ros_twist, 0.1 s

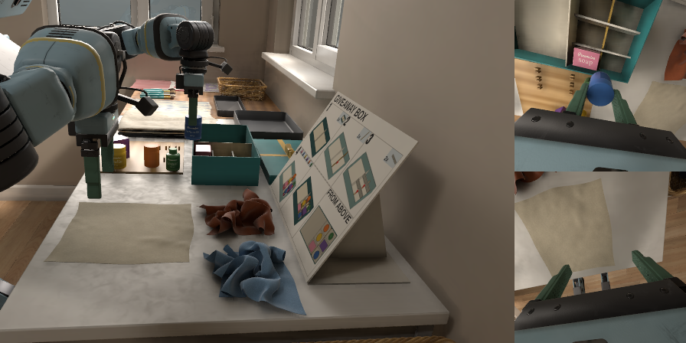R 402 -158 150, 0 0 -100, 0 -100 0, 110. L 558 241 159, -1 0 -100, -1 -100 0, 43. Base. Camera 552 -887 444, 15 92 -35, 99 -14 7

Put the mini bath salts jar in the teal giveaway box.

right_twist: {linear: {x: 0.000, y: 0.000, z: 0.000}, angular: {x: 0.00, y: 0.00, z: 0.00}}
right_gripper: {position: 0.110}
left_twist: {linear: {x: 0.076, y: -0.072, z: -0.038}, angular: {x: -0.01, y: -0.06, z: -0.09}}
left_gripper: {position: 0.040}
cmd_vel: {linear: {x: 0.000, y: 0.000}, angular: {z: 0.00}}
